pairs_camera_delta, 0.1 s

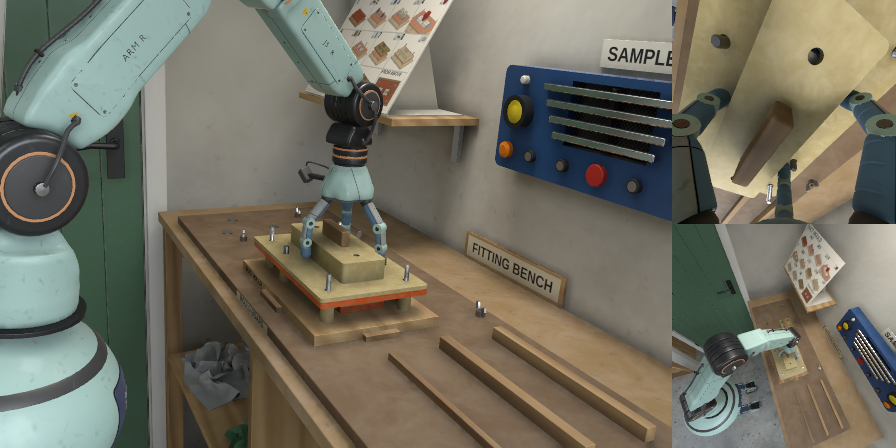R 13 40 1158, -6 96 28, 89 -7 44, 125, tips 0 -70 147, 61 35 147, -61 35 146. Base. Camera 475, 6 -96 -29

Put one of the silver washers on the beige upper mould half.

position x=+0 y=-7 z=-2 grip=-1 thumb thumb_x=+0 thumb_y=+0 thumb_z=+0 index index_x=+0 index_y=+0 index_z=+0 middle middle_x=-1 middle_y=+0 middle_z=+0
